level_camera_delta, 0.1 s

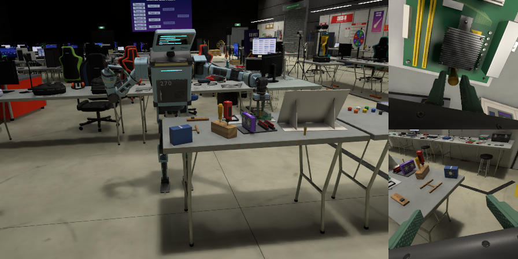R -558 255 2197, 59 36 -72, -72 -18 -68, 110. L 479 524 2090, 0 100 0, 99 0 13, 24. Base. Camera 611, -1 30 95, 100 2 0

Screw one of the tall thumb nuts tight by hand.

L500500500500500500476 B500500500
